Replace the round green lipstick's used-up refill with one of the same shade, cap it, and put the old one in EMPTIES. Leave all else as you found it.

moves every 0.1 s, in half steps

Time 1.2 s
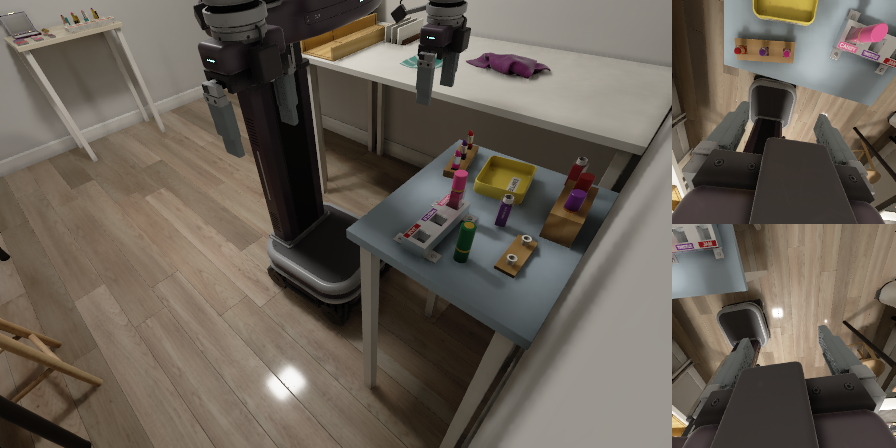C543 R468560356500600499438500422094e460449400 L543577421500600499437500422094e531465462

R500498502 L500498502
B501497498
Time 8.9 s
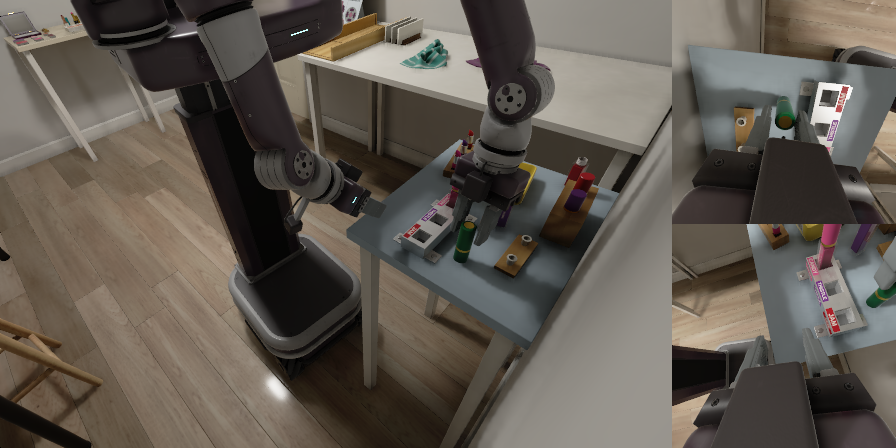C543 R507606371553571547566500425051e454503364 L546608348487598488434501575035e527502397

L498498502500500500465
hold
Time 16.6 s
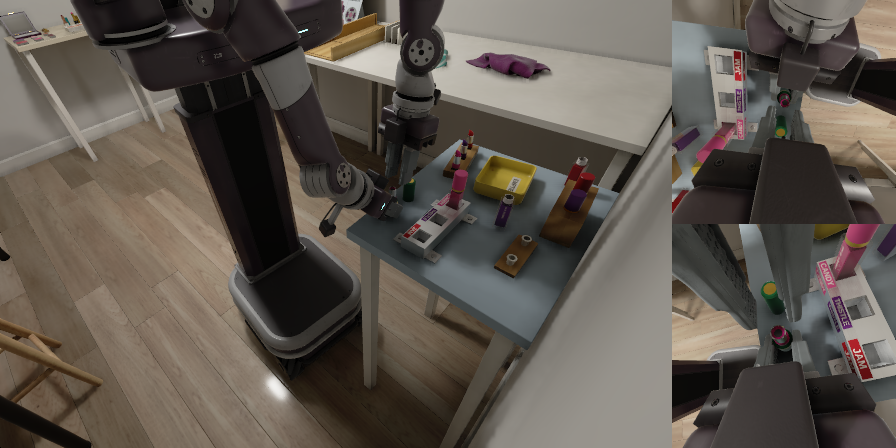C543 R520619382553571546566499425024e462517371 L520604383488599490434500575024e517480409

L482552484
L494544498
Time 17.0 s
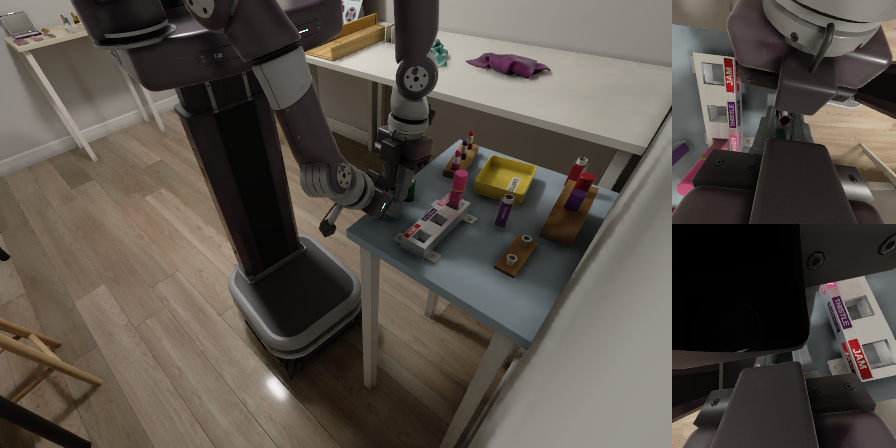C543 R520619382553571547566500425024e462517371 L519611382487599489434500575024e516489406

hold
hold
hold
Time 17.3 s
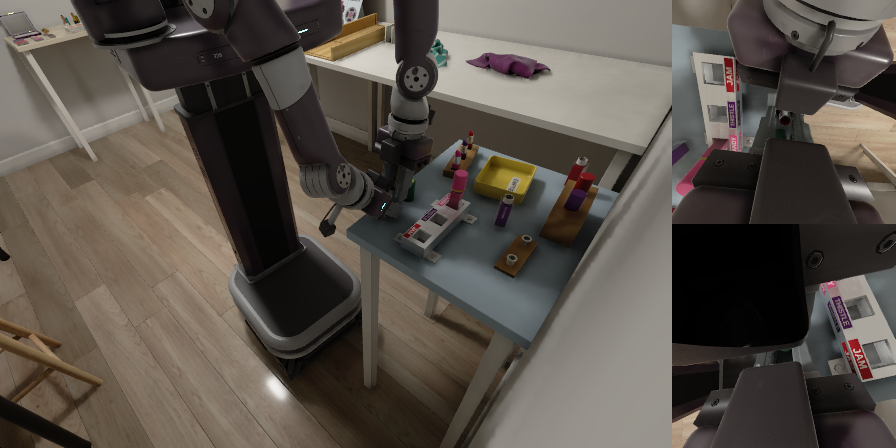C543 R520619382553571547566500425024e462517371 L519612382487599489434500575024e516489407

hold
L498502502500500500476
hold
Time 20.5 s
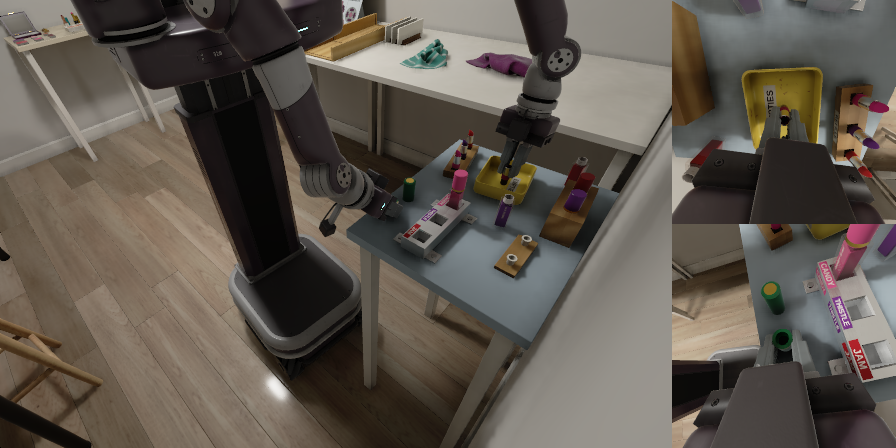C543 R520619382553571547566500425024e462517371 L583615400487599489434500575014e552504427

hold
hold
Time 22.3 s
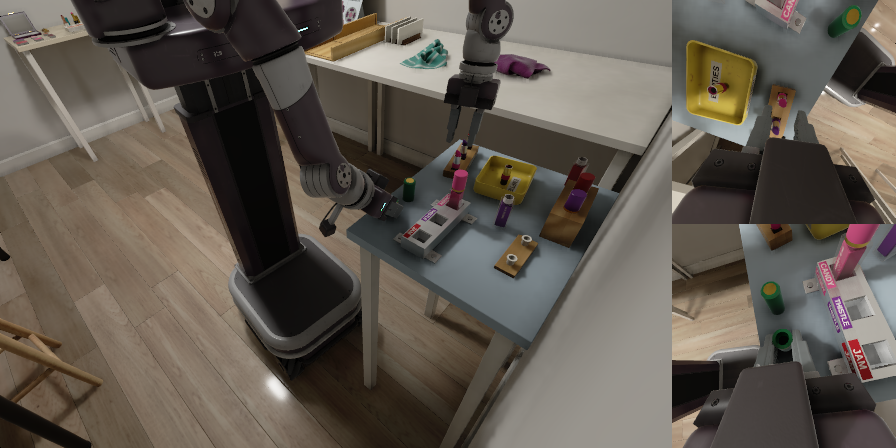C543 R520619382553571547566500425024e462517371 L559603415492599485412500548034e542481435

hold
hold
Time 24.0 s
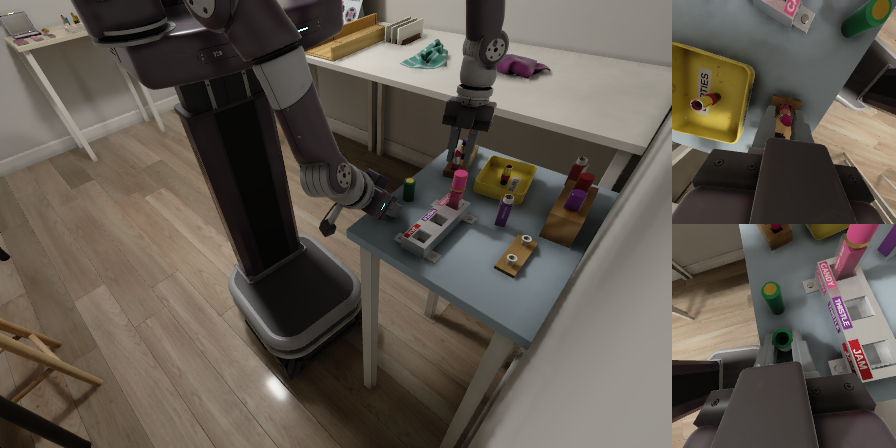C543 R520619382553571546566500425024e462517371 L559614413492598484412500548025e544492433

hold
L498498502
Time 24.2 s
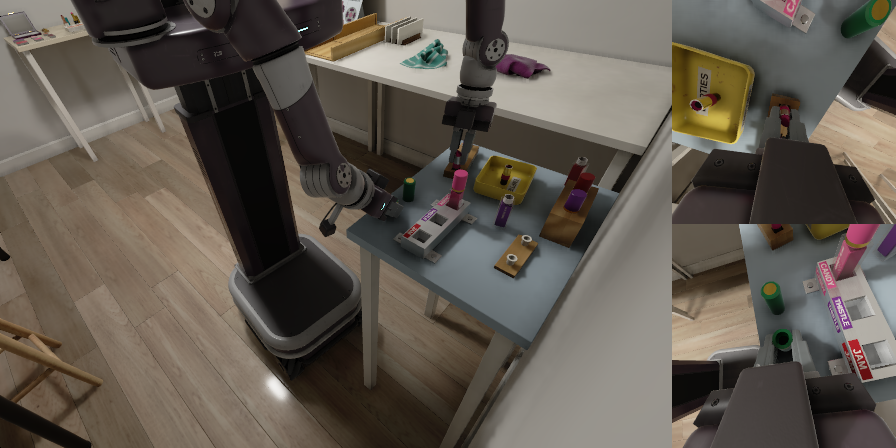C543 R520619382553571547566500425024e462517371 L559614412491598484412500548014e544492433

Le506496494
hold
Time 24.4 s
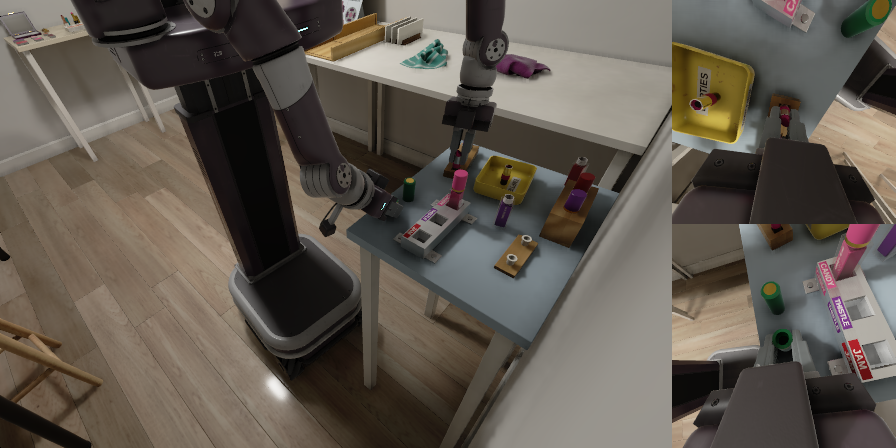C543 R520619382553571547566500425024e462517371 L559614413491598484412500548014e544492433

hold
L498484500
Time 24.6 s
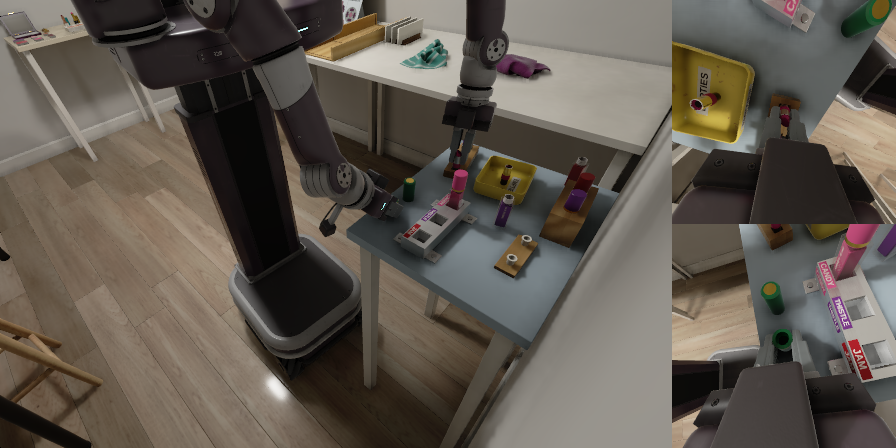C543 R520619382553571546566500425024e462517371 L559614413491598484412500548014e544492433

L494466498
L484444490500504500500
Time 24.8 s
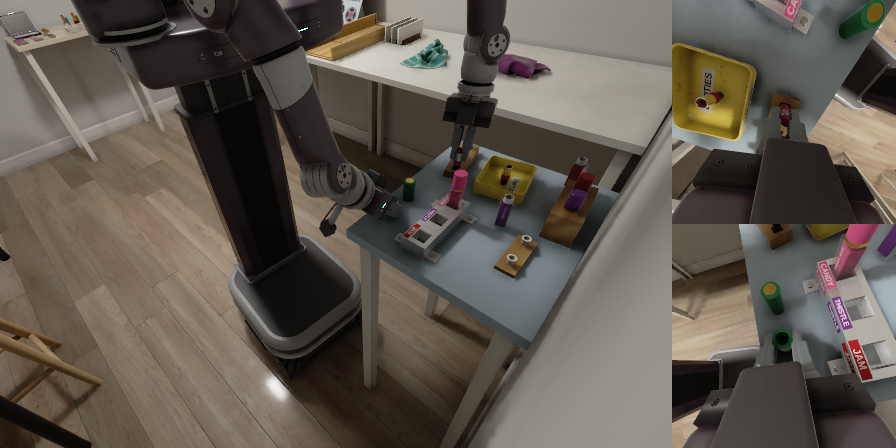C543 R520619382553571547566500425024e462517371 L559611412492598484412500548014e543489433

L468432479500508500500
L447444463502512500500
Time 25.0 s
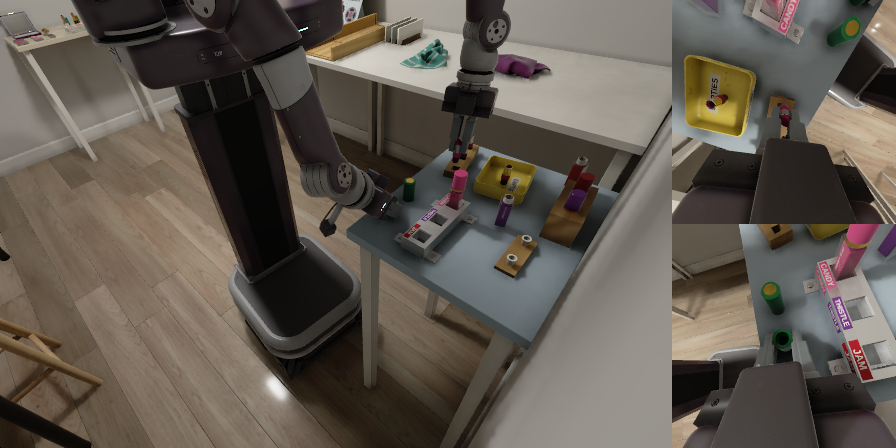C543 R520619382553571547566500425024e462517371 L557604411492598484413501550014e540482432

L427464447502518500500
L419482438500520500500
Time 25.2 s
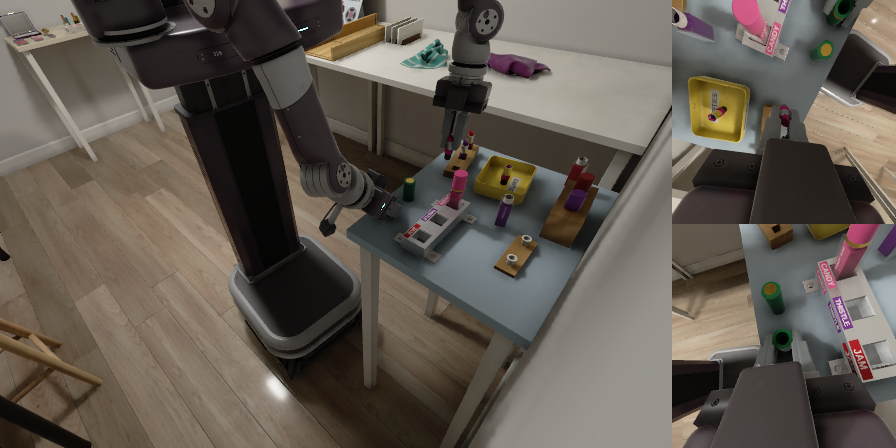C543 R520619382553571547566500425024e462517371 L549600405491599486417500555014e535478427

L417490438498520502500
L415494438498520502500
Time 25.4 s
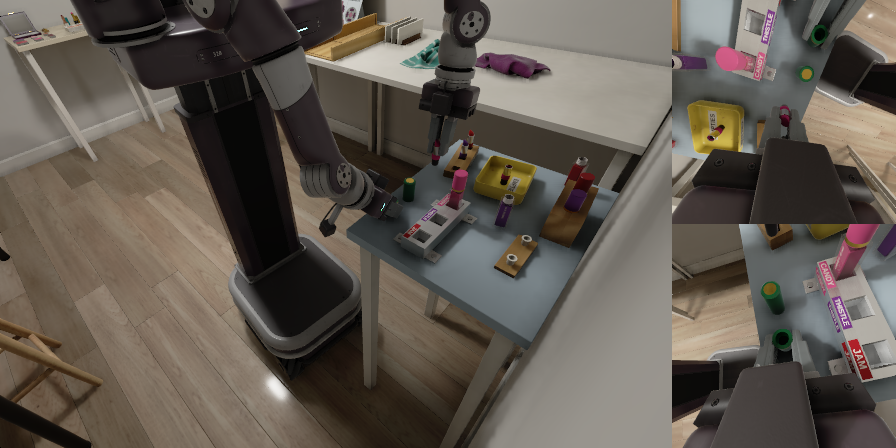C543 R520619382553571547566500425024e462517371 L541599399490599486421500561014e530477422

L413494436498522502500
L413494436500522500500
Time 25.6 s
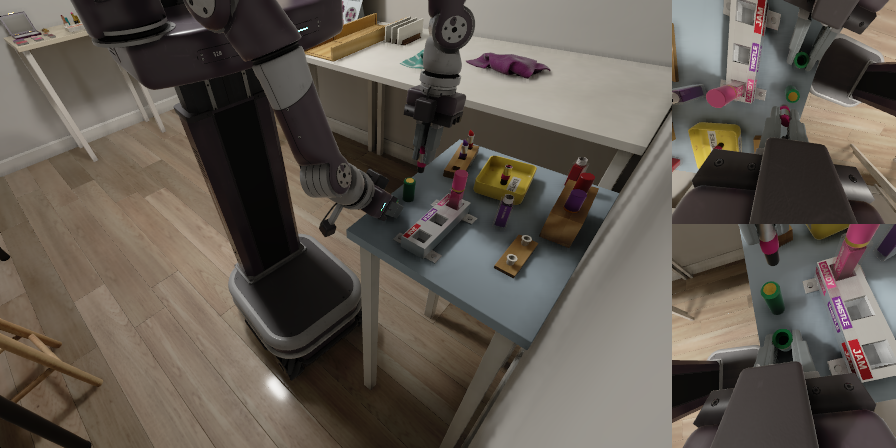C543 R520619382553571546566500425024e462517371 L532599392489599487426500567014e524477417

L419496440500520500500
L439510455498514502500
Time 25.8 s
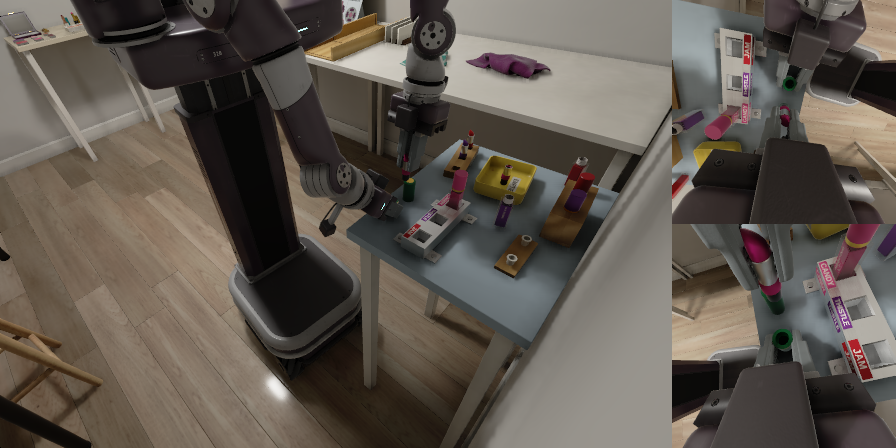C543 R520619382553571547566500425024e462517371 L526598387489599488430500571014e518476412

L461524471498510502500
L480530488
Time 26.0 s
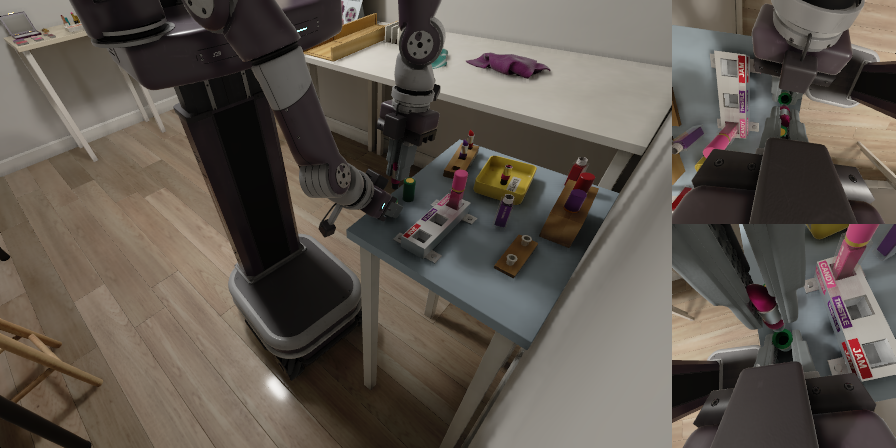C543 R520619382553571547566499425024e462517371 L519601382487599489434500575014e515479409

L494530496
L498518500
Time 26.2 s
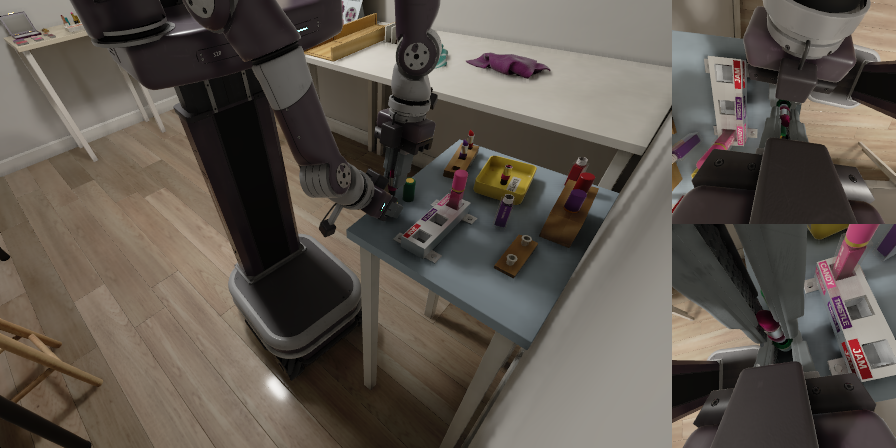C543 R520619382553571547566500425024e462517371 L519604382487598489434500575014e515482408

hold
hold
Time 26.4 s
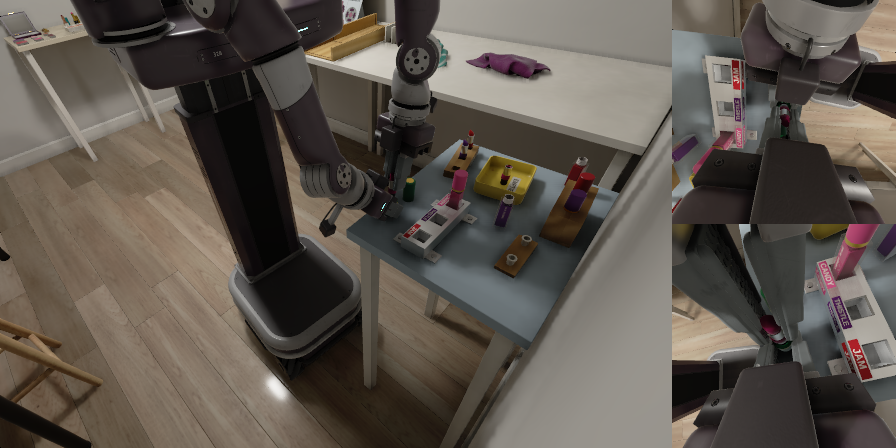C543 R520619382553571547566500425024e462517371 L518605382487598488434500575014e515483408

hold
hold
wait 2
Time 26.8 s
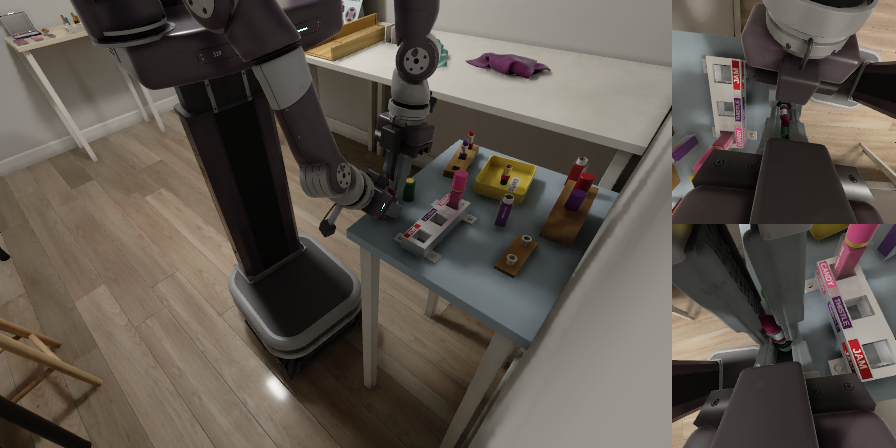C543 R520619382553571547566500425024e462517371 L518605382487598488434500575014e515483408

L500506502
L500516502
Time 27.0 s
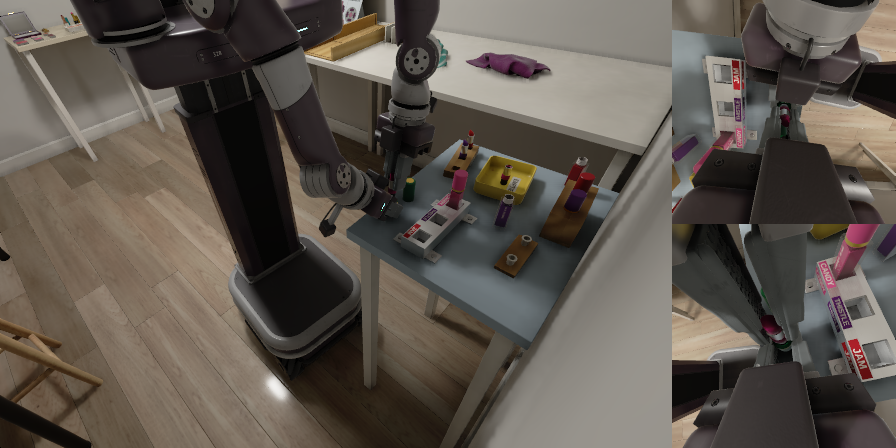C543 R520619382553571547566500425024e462517371 L519606382487598488434500575014e515483408

L500526502
L500530502
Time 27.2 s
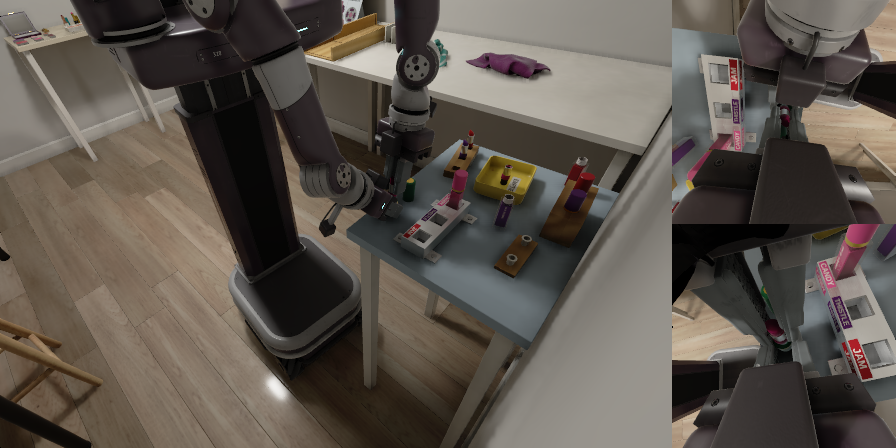C543 R520619382553571546566500425024e462517371 L519608382487598489434500575014e516486408

L500526502
L498522502
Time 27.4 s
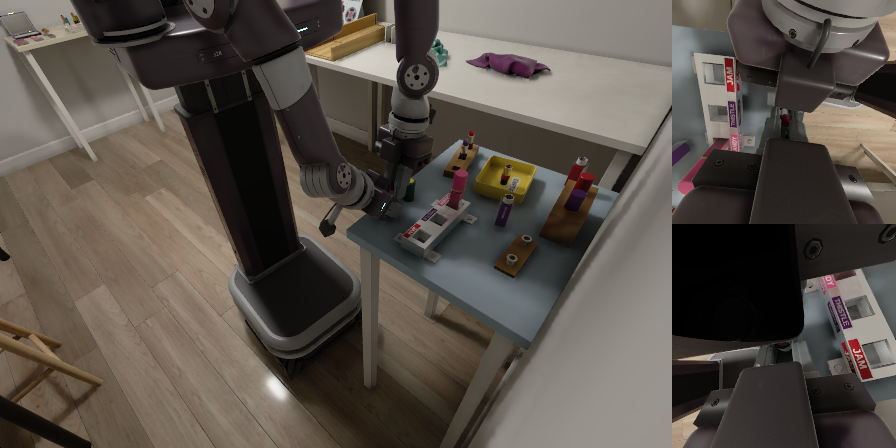C543 R520619382553571547566500425024e462517371 L519611382487598489434500575014e516489408

L498522502
L498528502
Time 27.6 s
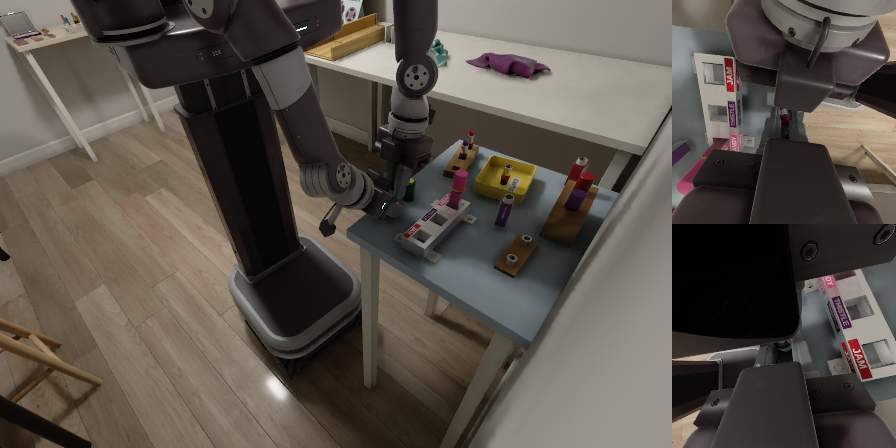C543 R520619382553571546566499425024e462517371 L519611382487598488434501575014e516489408

L500530502
L500528502
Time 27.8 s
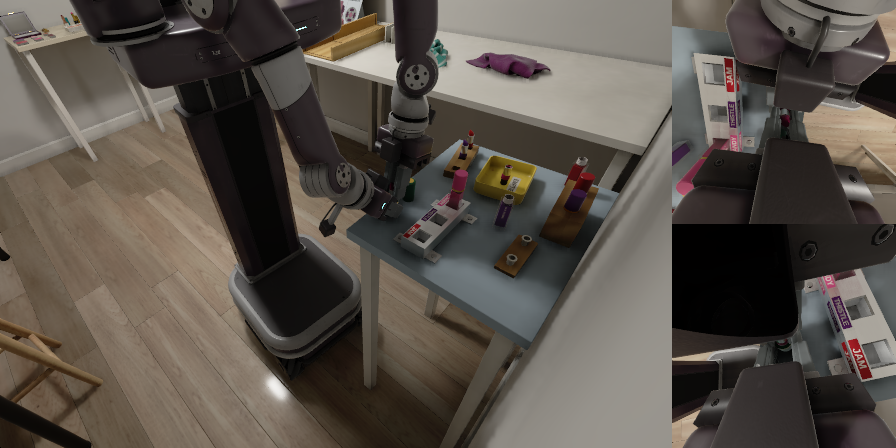C543 R520619382553571546566499425024e462517371 L519611382487598487434501576014e516489408

L500518502
L500510502
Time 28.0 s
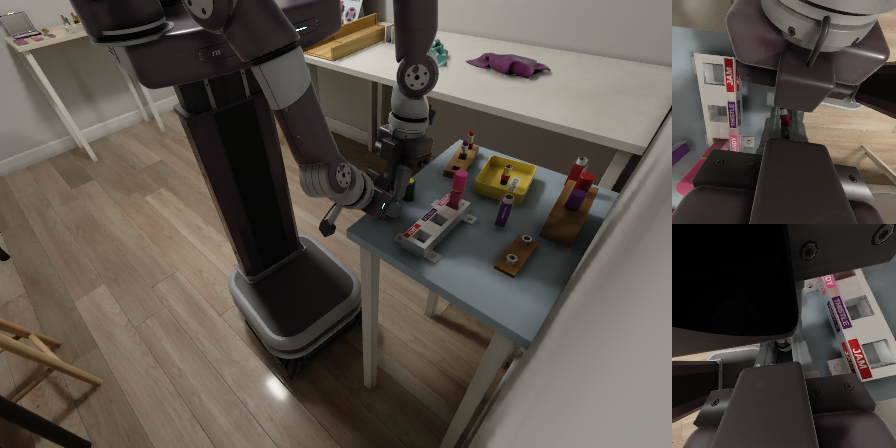C543 R520619382554571546566499425024e462517371 L519611382487598488434501575014e516489408

L500504502
L500500502
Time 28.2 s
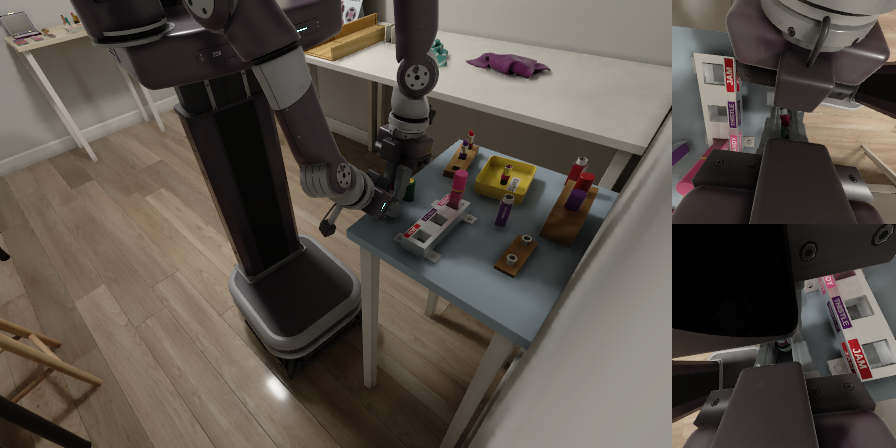C543 R520619382553571546566500425024e462517371 L519611382486598488434500575014e516489408

hold
hold
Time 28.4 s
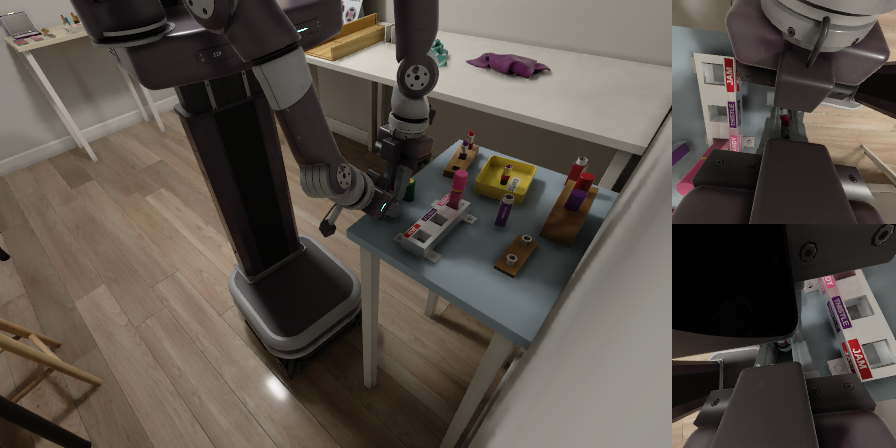C543 R520619382553571547566500425024e462517371 L519611382487598488434500575014e516489408

L498498502500500500500
hold
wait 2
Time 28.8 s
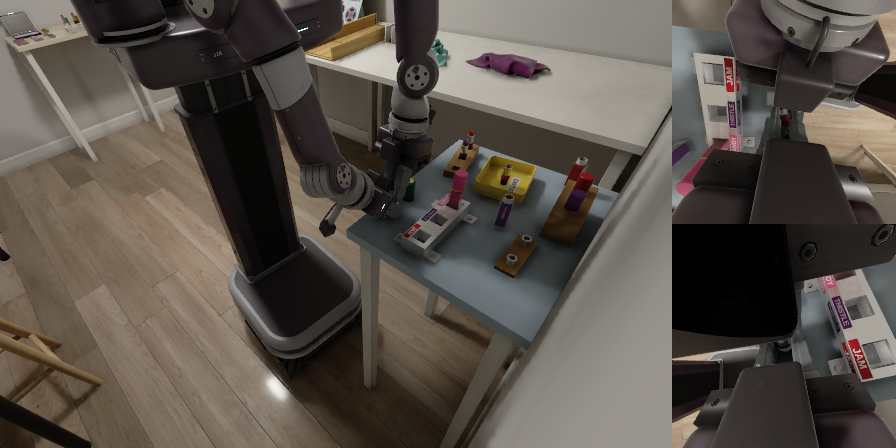C543 R520619382553571547566500425024e462517371 L519611382486598488434500575014e516489408

L498498502500500500511
hold
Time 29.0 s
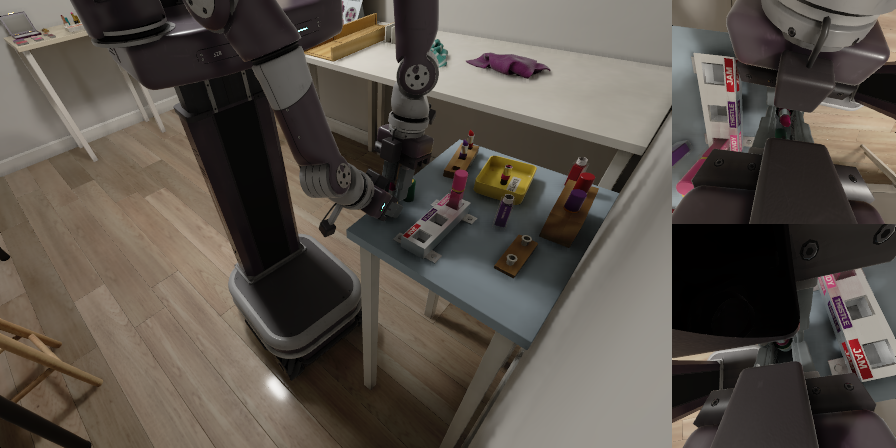C543 R520619382553571547566500425024e462517371 L519611382486598488434500575025e516489408

hold
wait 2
L500488500
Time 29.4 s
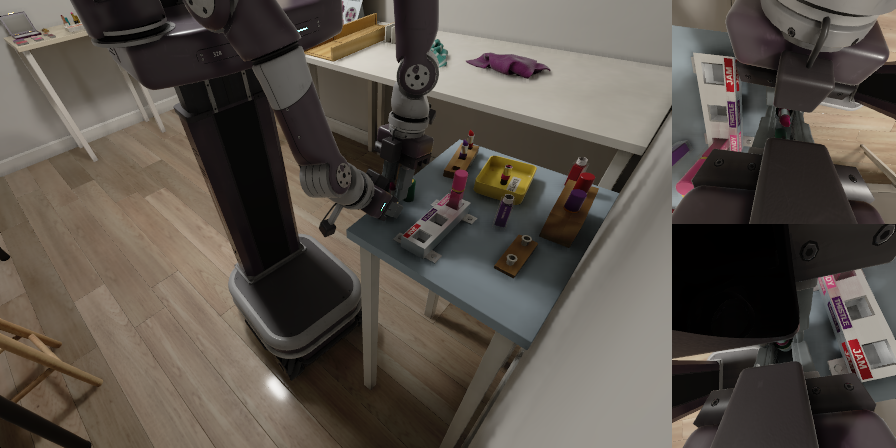C543 R520619382553571547566500425024e462517371 L519611382486598488434500575025e516489408

L500476500
L502454502
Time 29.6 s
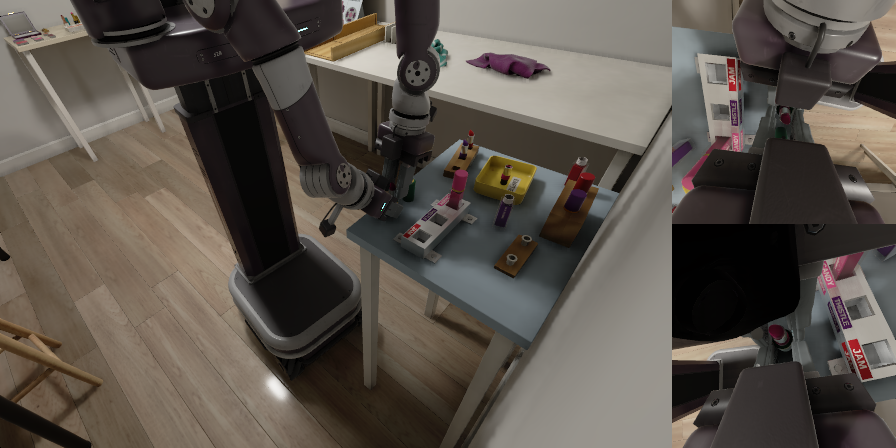C543 R520619382553571547566500425024e462517371 L519609382486598488434500575025e516487409

L502438506502500500508
L514452518
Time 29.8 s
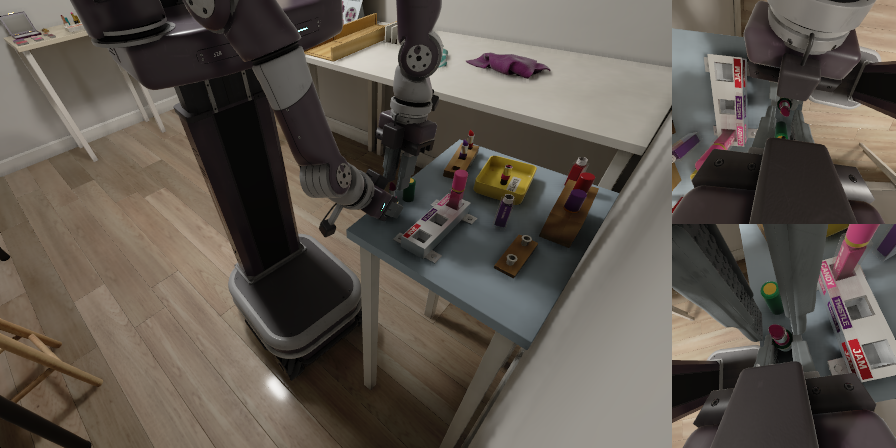C543 R520619382553571547566500425024e462517371 L519603382487598488434500575026e515481410

L527482531500500500516
L541514543
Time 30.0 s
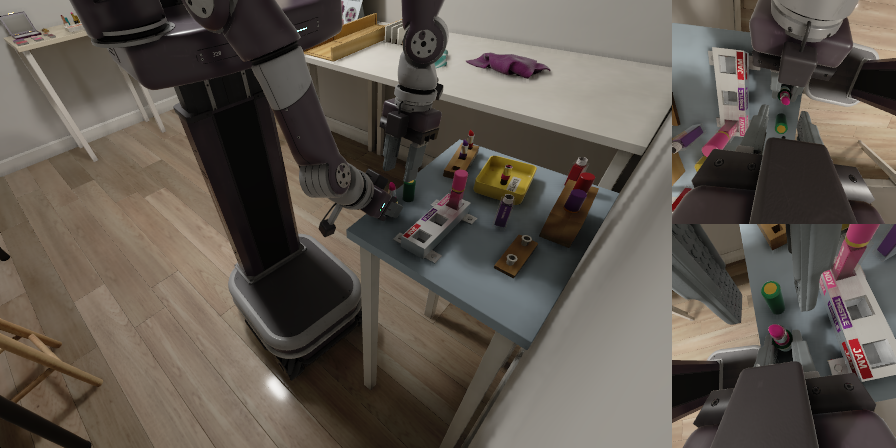C543 R520619382553571547566499425024e462517371 L522600385486598488434500575042e517479412

L549534551500500500504
L539536545
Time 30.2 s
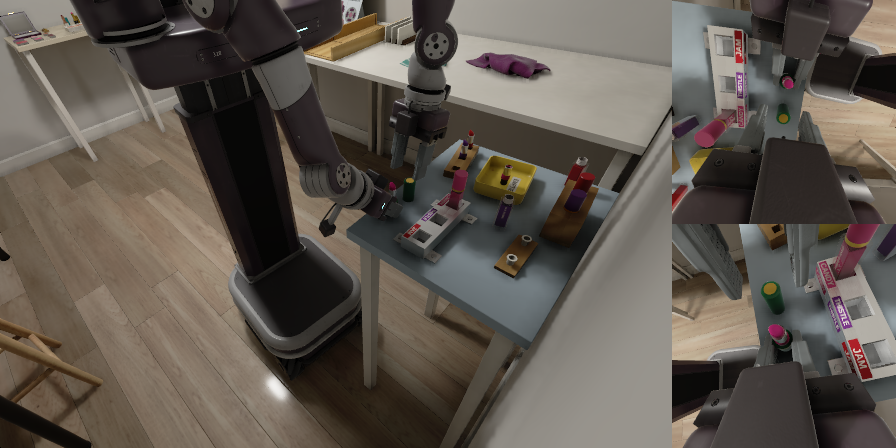C543 R520619382553571547566499425024e462517371 L527604390486598488434500575046e521482415

L525524531
L512512516
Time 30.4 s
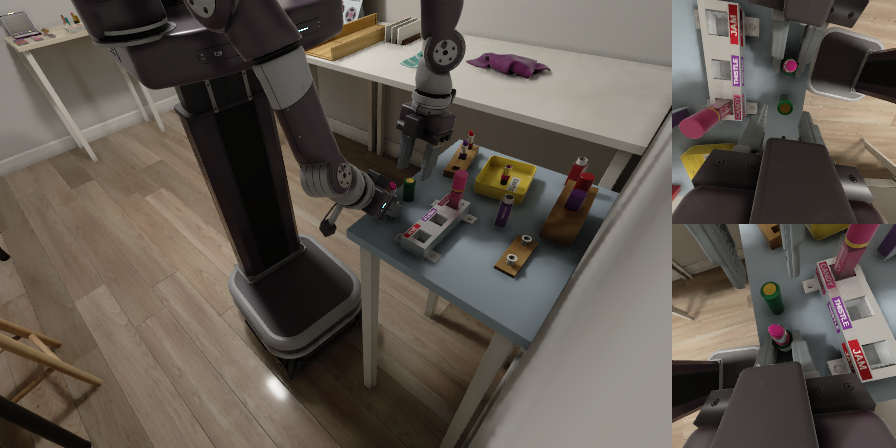C543 R520619382553571546566500425024e462517371 L531607393486598488434500575046e524484417

hold
hold
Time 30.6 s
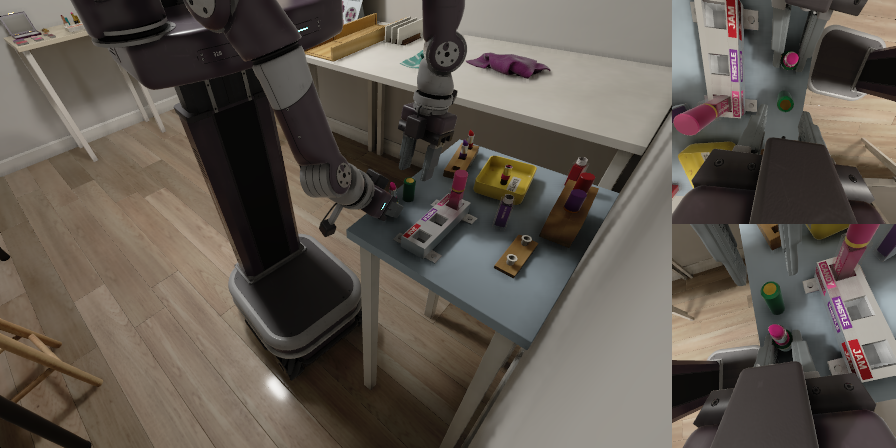C543 R520619382553571546566500425024e462517371 L531607394486598488434500575046e525485418

hold
hold
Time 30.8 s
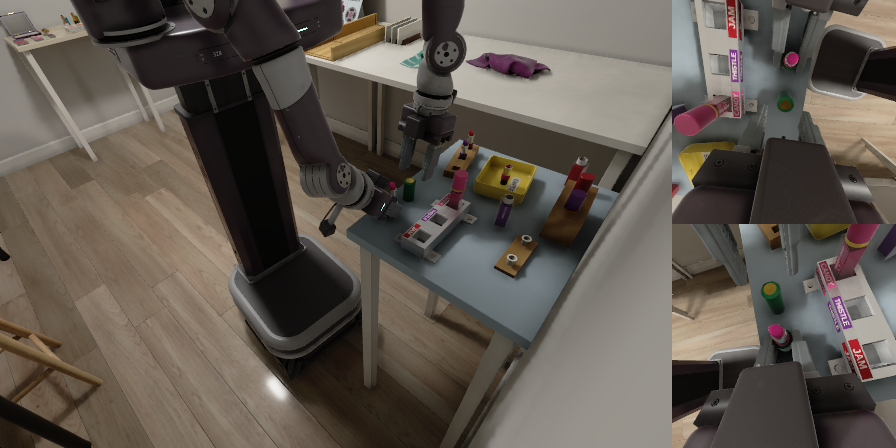C543 R520619382553571547566500425024e462517371 L531607394486598489434500575046e525485418

hold
hold
L494506498500500498497
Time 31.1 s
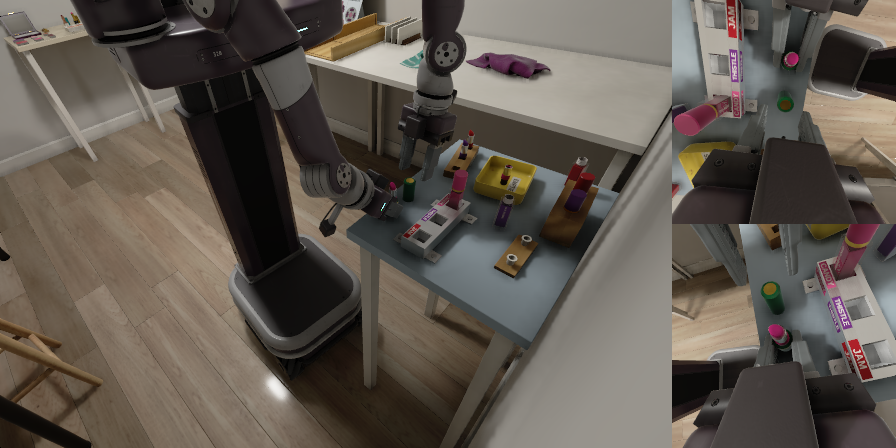C543 R520619382553571547566500425024e462517371 L531607394487598489434500575046e525485418

L490518494
L488532492
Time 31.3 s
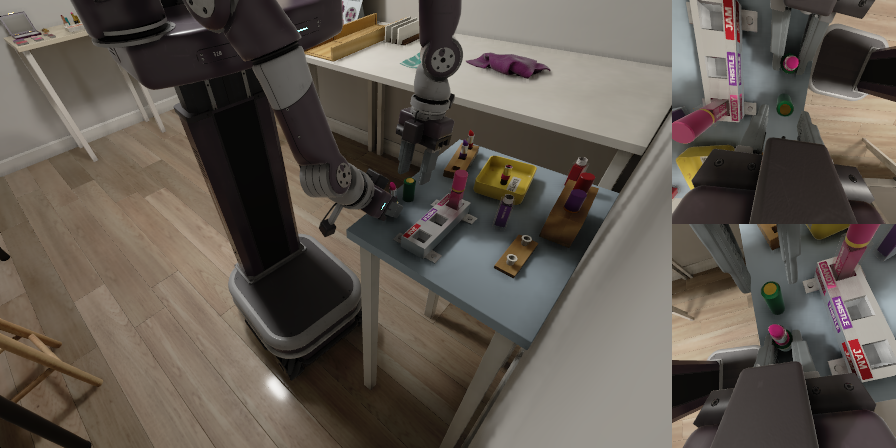C543 R520619382553571546566499425024e462517371 L530609394487599489434500575043e524487417

L490540494500498500492
L494534498
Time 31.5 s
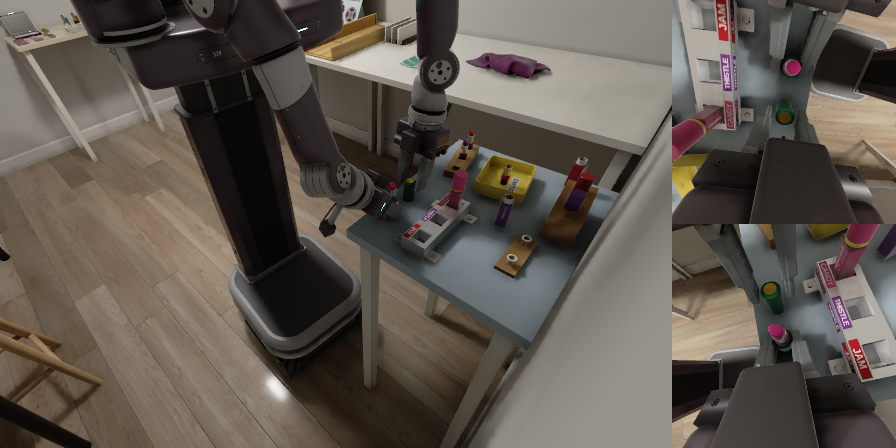C543 R520619382553571546566500425024e462517371 L529615393487599489434500575035e524491416

L498520500
L500508500
